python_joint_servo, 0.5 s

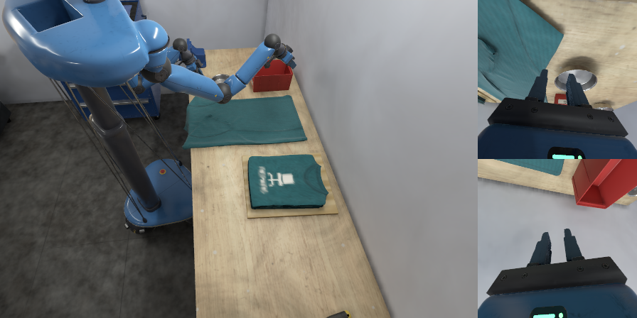R joints 11 43 88 1 -88 -1, 758 -339 1159, 67 -10 -74, 15 99 0, 28. L joints -21 3 127 9 -107 -18, 450 39 1000, 30 -28 -91, 69 73 1, 38. Torso joints 725. Base. Camera -282 -1025 1991, 41 41 -81, 73 -68 3
right.servo_j([0.187, 0.743, 1.530, 0.022, -1.535, -0.026])
right.gripper.move(0.028)
left.servo_j([-0.363, 0.054, 2.212, 0.159, -1.868, -0.317])
left.gripper.move(0.038)
torso.move(0.725)
base.move(0.000, 0.000, 0.000)

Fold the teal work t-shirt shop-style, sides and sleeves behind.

right.servo_j([0.233, 0.782, 1.255, 0.228, -1.304, -0.289])
left.servo_j([-0.319, -0.039, 2.167, 0.240, -1.697, -0.445])
left.gripper.move(0.035)
